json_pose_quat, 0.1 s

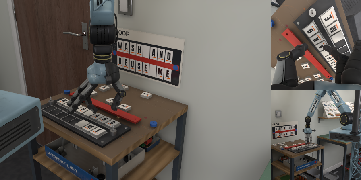R 571 -46 70, 0 0 -100, -60 80 0, 50, tips 0 -38 176, 30 122 159, 0 36 178, -30 122 159. Base. Camera -215 -483 524, 85 34 -40, 38 -92 2
{"arm": {"position": [0.571, -0.046, 0.070], "rotation": [0.002, 0.315, -0.949, 0.002], "gripper": 0.050, "thumb": [0.000, -0.038, 0.176], "index": [0.030, 0.122, 0.159], "middle": [0.000, 0.036, 0.178], "ring": [-0.030, 0.122, 0.159]}, "base": [0.000, 0.000, 0.000]}

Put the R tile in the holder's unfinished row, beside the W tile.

{"arm": {"position": [0.629, -0.056, 0.067], "rotation": [0.001, 0.107, -0.994, 0.005], "index": [0.030, 0.124, 0.157], "middle": [0.000, 0.035, 0.178], "ring": [-0.030, 0.125, 0.157]}}
